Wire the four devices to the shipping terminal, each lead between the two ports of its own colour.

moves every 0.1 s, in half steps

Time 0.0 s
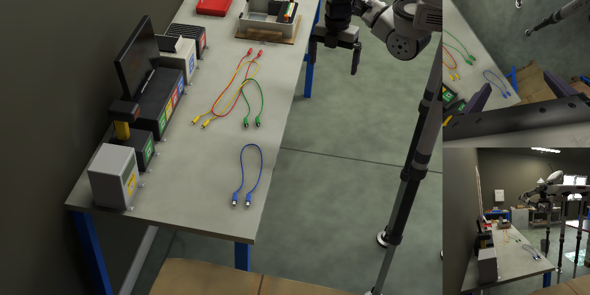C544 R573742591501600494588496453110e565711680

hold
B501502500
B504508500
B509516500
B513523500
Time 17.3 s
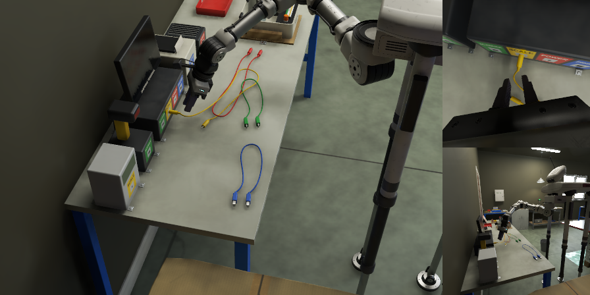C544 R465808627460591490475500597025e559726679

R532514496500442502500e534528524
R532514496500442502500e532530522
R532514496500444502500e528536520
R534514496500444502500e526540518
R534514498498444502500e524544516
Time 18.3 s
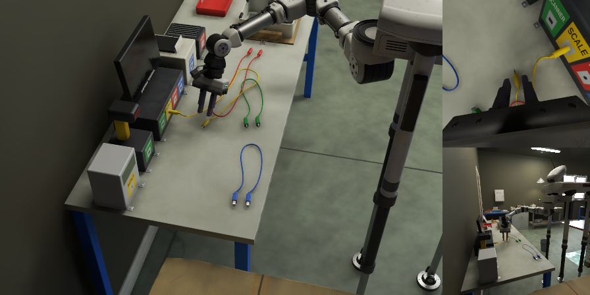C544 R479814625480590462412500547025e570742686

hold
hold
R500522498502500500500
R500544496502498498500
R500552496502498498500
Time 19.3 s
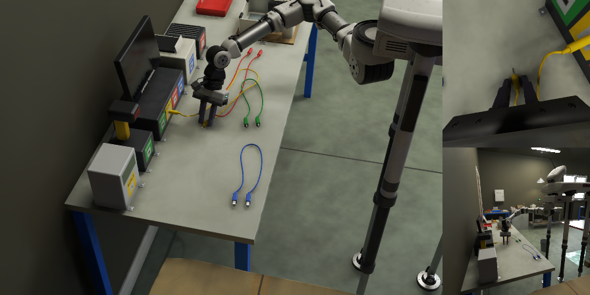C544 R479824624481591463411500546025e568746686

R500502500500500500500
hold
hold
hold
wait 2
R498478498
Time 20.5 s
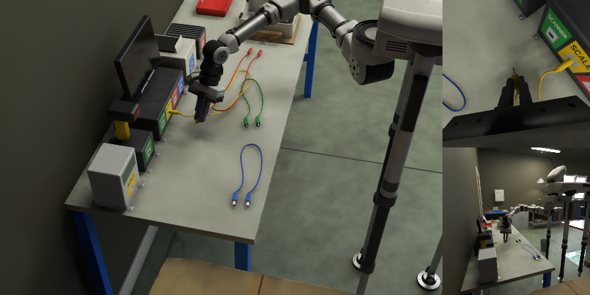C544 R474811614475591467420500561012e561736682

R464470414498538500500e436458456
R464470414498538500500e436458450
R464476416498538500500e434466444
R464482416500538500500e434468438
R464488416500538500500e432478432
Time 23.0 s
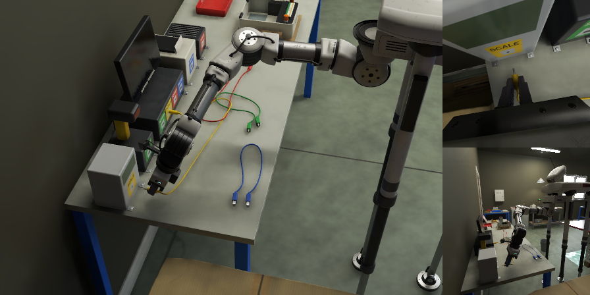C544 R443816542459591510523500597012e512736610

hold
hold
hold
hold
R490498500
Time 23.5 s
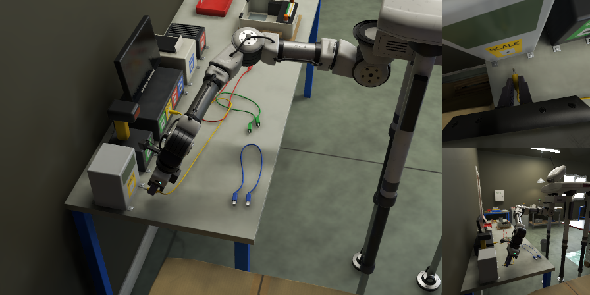C544 R443816542459591510523500597012e512736610

R480496502
R474494502
R474494502
R476496502
R478498504
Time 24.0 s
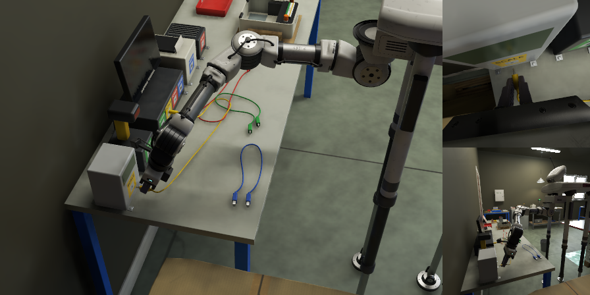C544 R437814543459591510523500597012e512737607

R478500504
R478500504
R478500506
R476500506
R474500506e500500488
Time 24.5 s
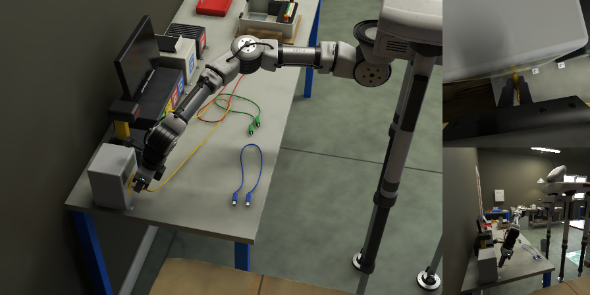C544 R433815544460591510523500597012e512740605

R472500506500500504500
R482500504
R490500502
R496500500
R500500500
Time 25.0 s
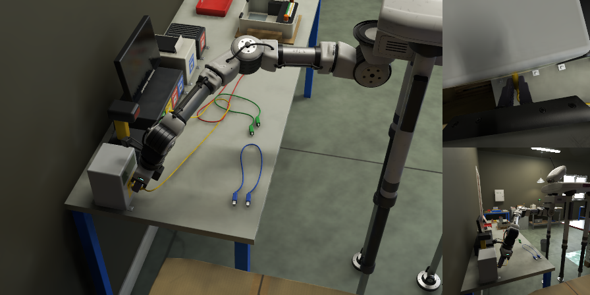C544 R432815544460591510523500597012e512739605

R502500500
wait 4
R502498500500500500510
hold
hold
hold
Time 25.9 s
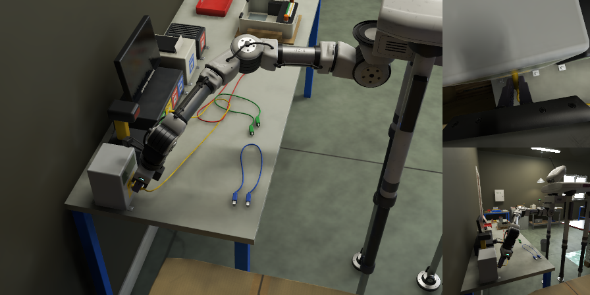C544 R432815544458590510523500597012e512739605

hold
hold
hold
hold
R510480496
R522458498500498500500
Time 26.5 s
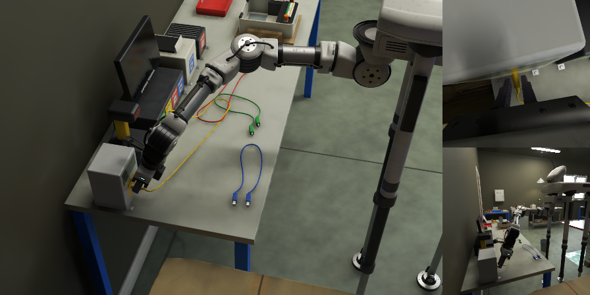C544 R433813544458590510523500597022e512738606

R536448512504484498500
R546452528508466498500e514450566
R550466542510454498500e520452582
R550480550512448500500e524460584
R548486552514446500500e528470584
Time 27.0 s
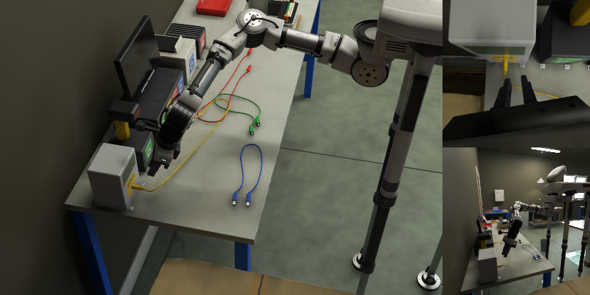C544 R444803552457590503492493599022e516726623

R548486554516444502500e532470580
R548486554514444504500e538470580
R550488554512446504500e542470576
R548486552512446506500e546482580
R548486552512446508500e548508588
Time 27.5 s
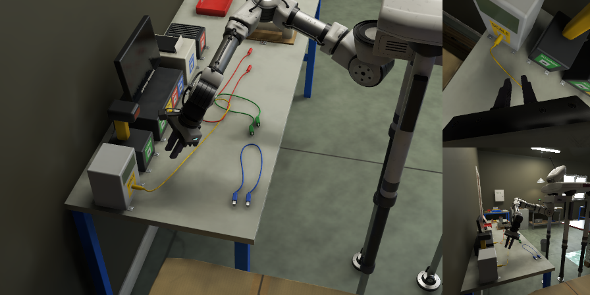C544 R458799566455589492445480581022e527719645

R548486554512446508500
R550488556512446508500
R556492560510446510500
R564500568508448512500e586492582
R568508574506452510500e596494580
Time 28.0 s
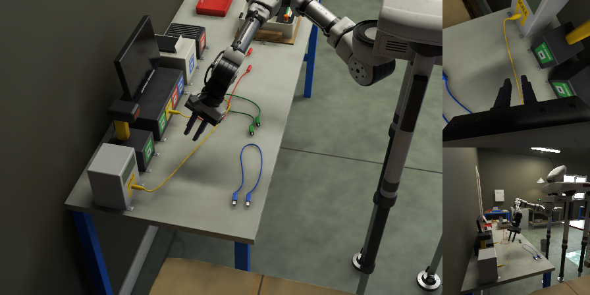C544 R473796581455586477416467544022e545719667

R570514576504458510500e602500574
R570522578504464508500e604504566
R572526578504470506500e604506556
R572530578502474506500e606508548
R570532578502476506500e606512540
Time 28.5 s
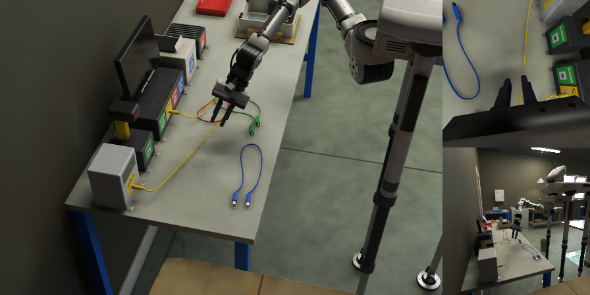C544 R492802601457584466410460514022e573720684

R568536578502480504500e604514532
R568536576502480504500e604516524
R570536576502480504500e608520518
R568534572500482504500e608528514
R554528558500486504500e590532508
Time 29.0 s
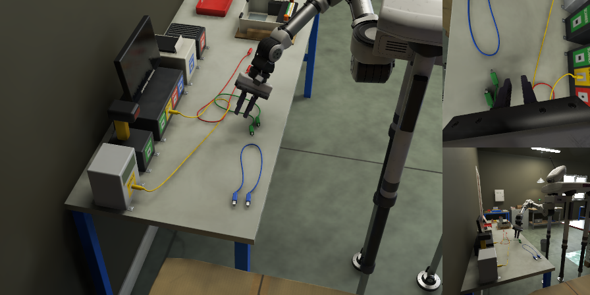C544 R511811621461582458410456498022e602725690

R538520542502490502500e564526504
R520512522502494500500e534514502
R506504508e508502500
hold
hold
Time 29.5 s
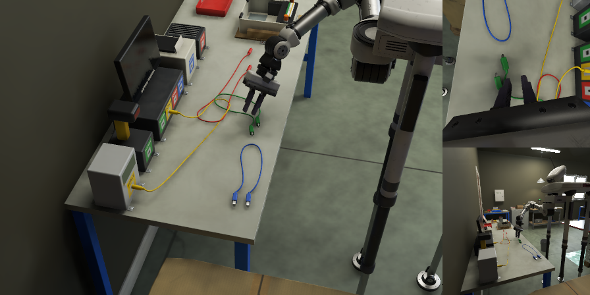C544 R516813626462582457411455493022e611729690

R504504500500498494503
R508508500500498486500
R512512498502498476500
R514514496502498470500e450482498
R516514496502496466500e446484498
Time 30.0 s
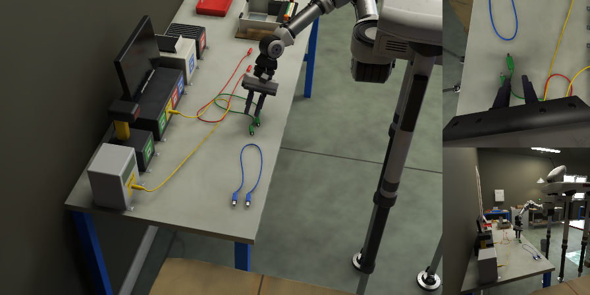C544 R518816626476587457405469492025e604727690

R520514498502496466500e448486496
R520514498502496466500e444492494
R518516498504498468500e450496496
R512524498502498476500e458508498
R506530498502498486500
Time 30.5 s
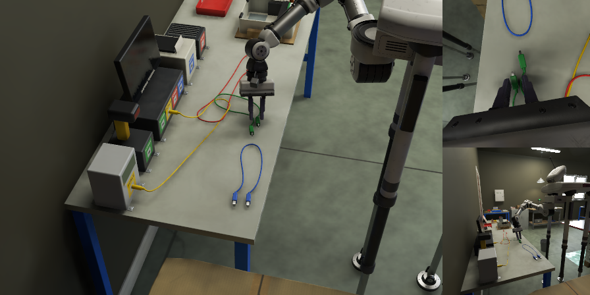C544 R523820626502591459401498489025e591726689

R502522500
hold
hold
R500500500500500500476
R500500500
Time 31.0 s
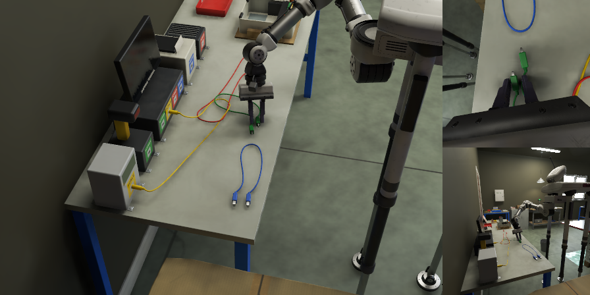C544 R523823626505591459401500488025e589727689

hold
hold
hold
R500500500
hold
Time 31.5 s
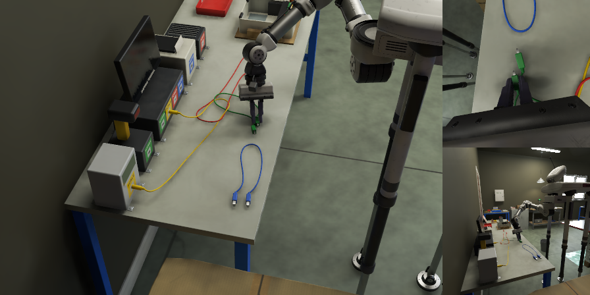C544 R523823626505591459401500488013e589727689

hold
R494478496
R482460488
R454466468e454484488
R430486452e420496482
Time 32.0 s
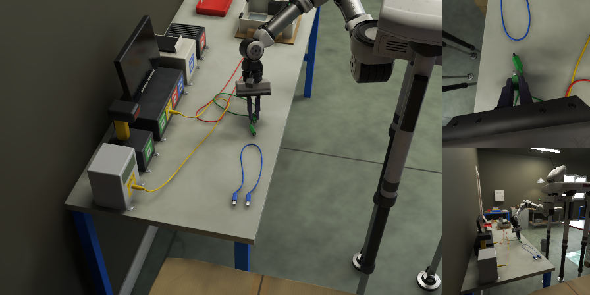C544 R519817623505591459401500488013e585725688

R430498452502502500500
R448504464
R472512482
R490522494
R500526500
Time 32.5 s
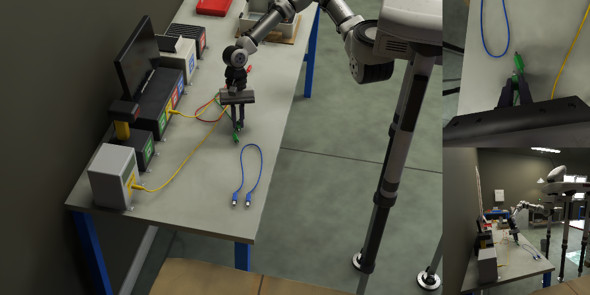C544 R508820615505592460401501488013e571728685

R500524500500502500526
R500514500
R500506500
hold
hold
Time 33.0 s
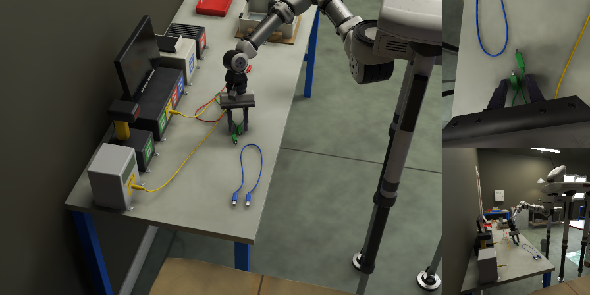C544 R508823615505592460401501489039e571730685

hold
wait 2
R500476500500498502483e506480498
R500456498500498504500e514468498
R500458488498498516500
R498472476498496528500
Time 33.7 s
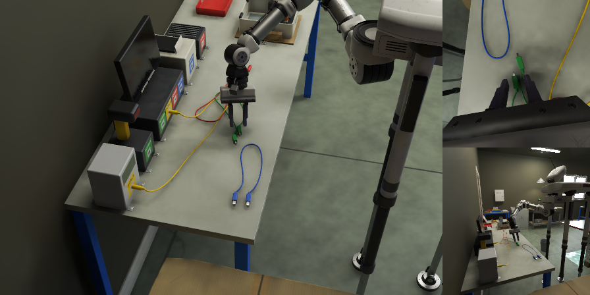C544 R508816614501592460401495488026e574725685

R498484472496494534500
R498492472496494536500e532492508
R498496472496494536500e530492508
R498496472496494534500e520494504
R498496476496496528500e516498504
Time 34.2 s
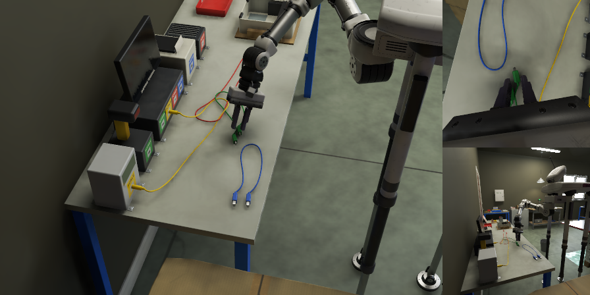C544 R507814606474586456408464483022e581723687

R500496482496496520500e514500504
R500498492496498510500e508502502
R500500498498500504500e506500502
hold
hold
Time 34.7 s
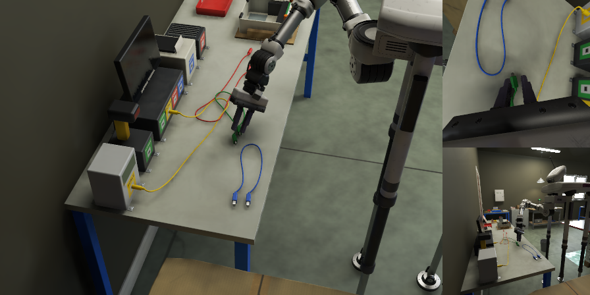C544 R507813604466582454413454483022e583723687

R500514500
R500528500
R500536498
R500534500502500500500
R500526500
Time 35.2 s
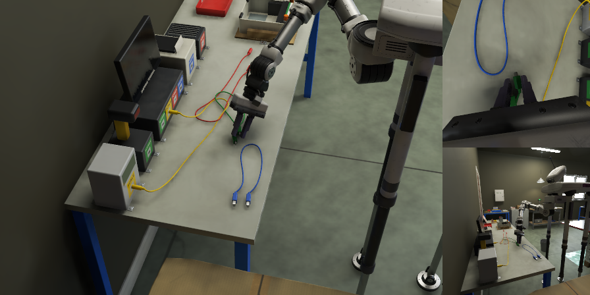C544 R507820604466582454413455483022e581728688

R500516500
R496508500
R494506500
R490506498
R488506498
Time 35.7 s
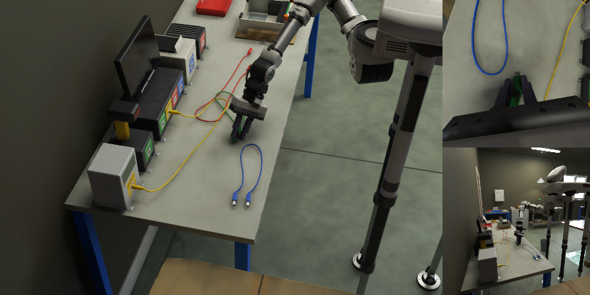C544 R506821603466582454413454482022e580730688

R490508498
R492508498500500498497
R494506500
hold
R496502498500500498497
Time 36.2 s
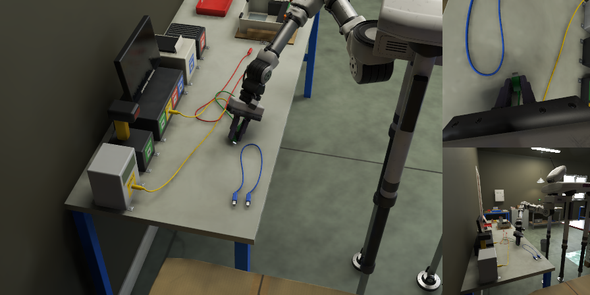C544 R504822603466582454413455482019e578730688

hold
R496504498502500488500
R496506498506500476500e456480482
R494508498506500470500
R494508498506500468500
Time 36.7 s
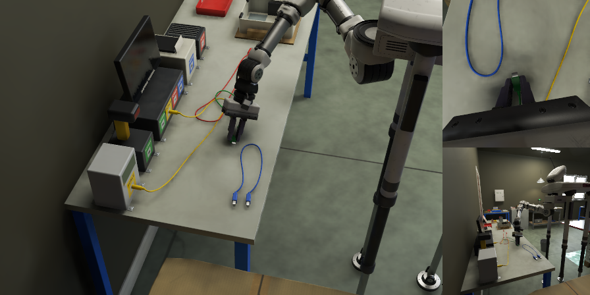C544 R503823603479588457407469481017e570728685

R494510498506502468500e452500480
R494510496506500470500
R492510496506500470500
R492510496506500472500
R494508496504500484500
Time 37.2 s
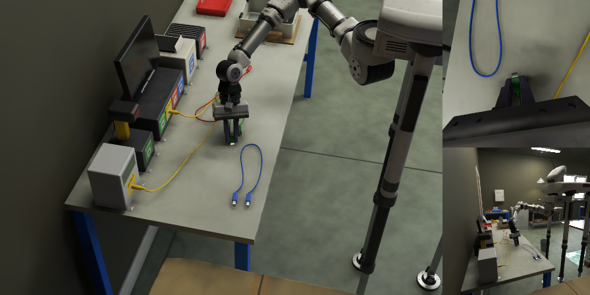C544 R502824603506592462402498480017e558730679

hold
R498506498498502502497
R498506498498502502496
R498506498500500500508
hold
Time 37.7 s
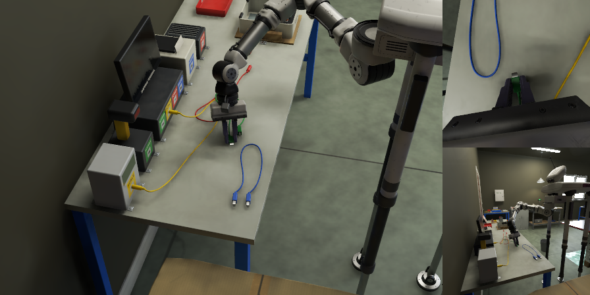C544 R502824603508592463402501481017e557730679

hold
hold
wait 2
R498482498500502502490e506482500
R494460498500506502500e510472500
R482452502500524500500e514464500
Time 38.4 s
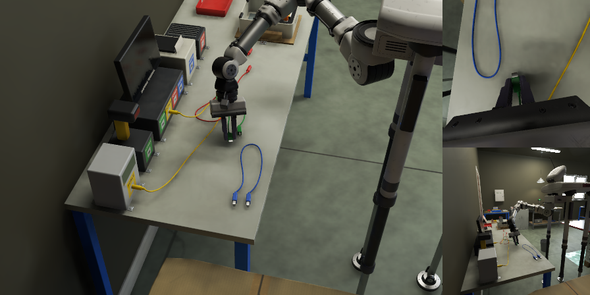C544 R501819603506593463401500484017e558727678

R466460506498542500500e510466496
R456474508498552500500e506464492
R454486510500556500500e504478496
R456490510500556500500e502490498
R456492510500556500500e498498498
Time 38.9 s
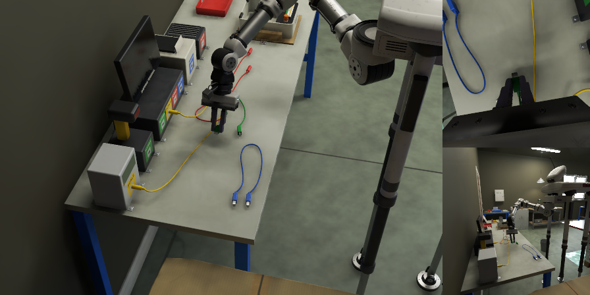C544 R489814605488593464405501533016e559720677

R454492512500558500500e496500498
R454494512500558500500e492510498
R456496512500558500500e486496490
R458500512500558500500e484494488
R458500512500558500500e480502488
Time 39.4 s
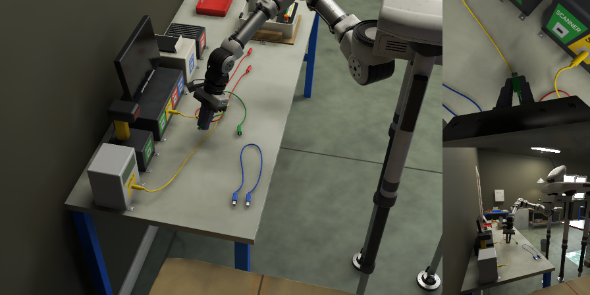C544 R477813608472593476435500576016e557720676

R458502512500558498500
R456504512500556498500
R458506514500556500500
R460508514500558500500e470520484
R460508514500558500500e468528484
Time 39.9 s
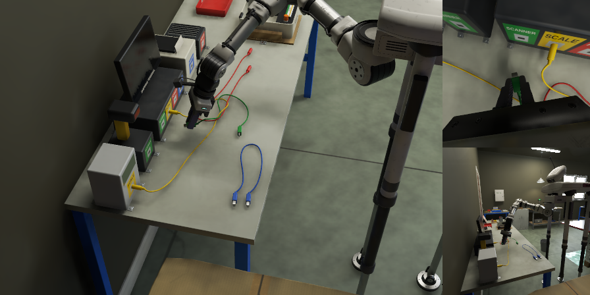C544 R466814612464593493482500598016e549721671

R460508512500558500500
R462506512500556500500
R470506510500544498500
R480504508500532498500
R490502504500518500500
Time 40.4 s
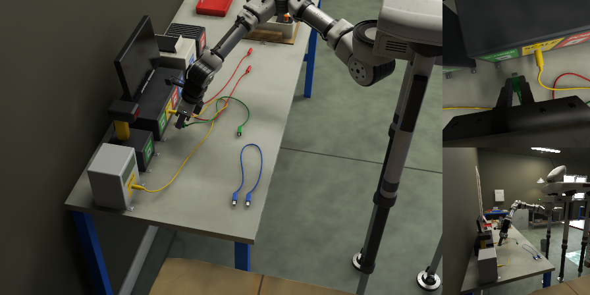C544 R458816615465593508522500597016e541725665

hold
hold
R502490516500498502500
R504482532502498504500e524480516
R506478540e528478518
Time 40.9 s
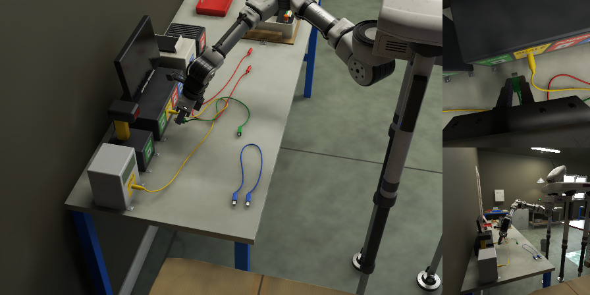C544 R459813619463592509523499597016e543724667

R506482534500500504500e524484516
R502490520
hold
R500500500
hold
R498500498
R488506482
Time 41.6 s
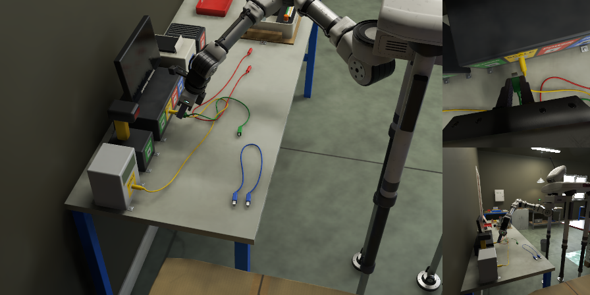C544 R459811622462592509523500597016e546722669

R478514462
R470518450
R470516452500502502500
R474510472e472510474
R476502494
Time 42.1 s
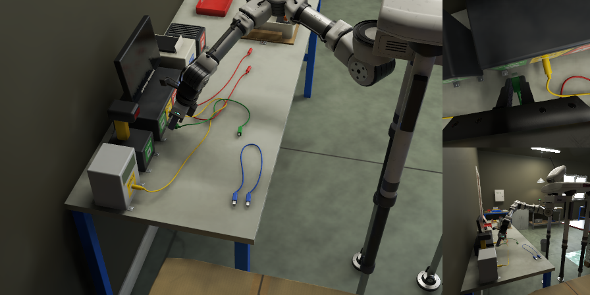C544 R452815612461592509524500597016e537726662

R476498506
R476500506
R474502506
R470502506
R478502506
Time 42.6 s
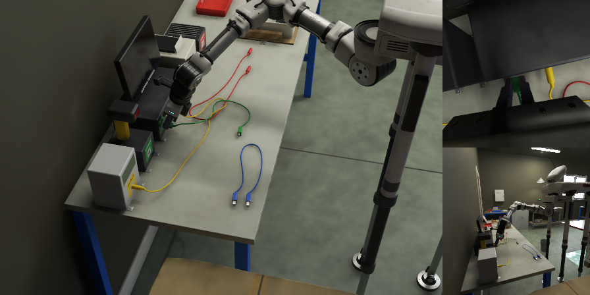C544 R448815613463592509524500597016e535728660

R490502502
R498502500
R502502500e502492500
R504502498
hold
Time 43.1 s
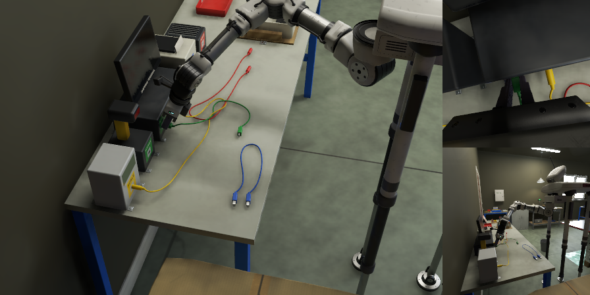C544 R447815614461591509524500597016e535727660

hold
R500500500500500500500
hold
hold
hold
R500500500500500500510
R500500500500500500506
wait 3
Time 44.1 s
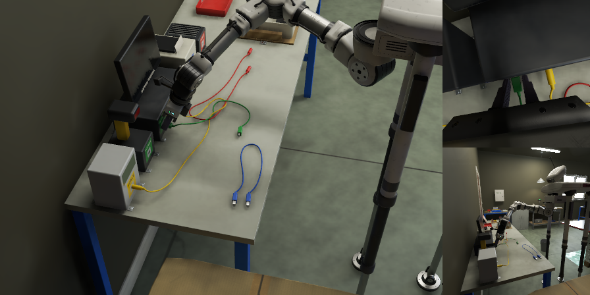C544 R447815613460591509523500597024e535727660

hold
hold
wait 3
R512480498500500498500
R524460494500496498500
R538452494496482500500
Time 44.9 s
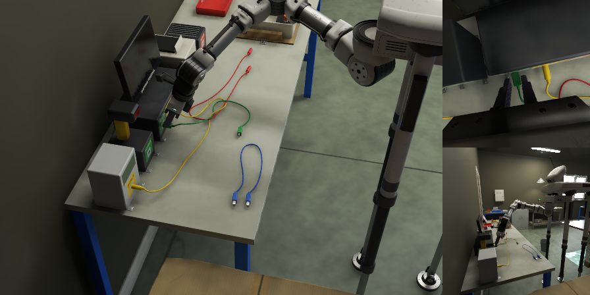C544 R451810613461592508521500598022e537725661

R550458494490468502500e556474546
R556474498486456502500e568486556
R558488500486448500500
R558496500486446498500
R558498500484446496500
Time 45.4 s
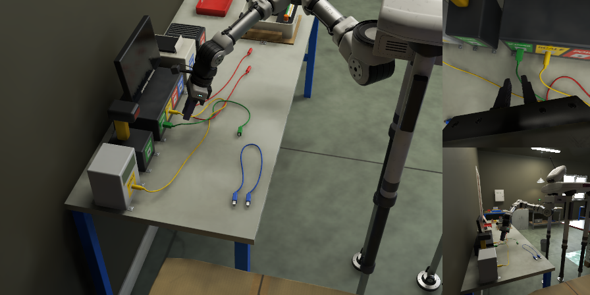C544 R466805612464591480478513597022e554724675

R560500502484446496500e558546546
R562502502484446496500
R562506500486446494500
R562510502488444492500
R564514504488444490500e518552512
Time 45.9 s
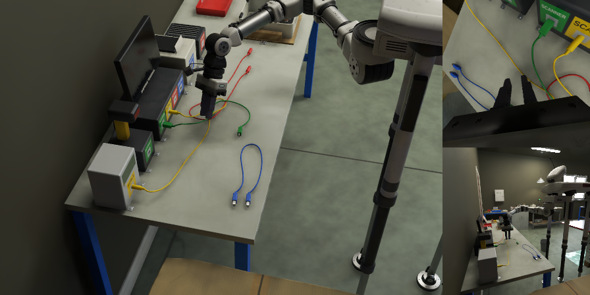C544 R483806612486588455436527572022e566739685

R566516504490446488500e510540506
R566520504490446488500e502536502
R566522506492446488500
R566522508494446486500
R564522508496448486500
